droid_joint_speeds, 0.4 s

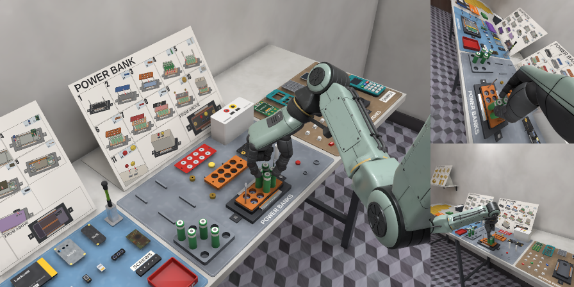R joints 27 7 97 37 -96 -74, 519 -81 913, 0 0 -100, 58 81 0, 11, tips 20 35 148, 21 78 150, 8 52 84, -13 48 76. Torso joints 780. Base. Camera -53 497 1665, 62 -46 -64, -62 -79 -3

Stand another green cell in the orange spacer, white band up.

[-0.18, -0.06, 0.28, 0.02, -0.17, 0.13, 0.89, 0.000, -0.005, 0.000, -0.002, 0.000, 0.000, 0.001, -0.001, 0.006, 0.000, 0.001, 0.003, 0.000, 0.000, 0.000, 0.000]
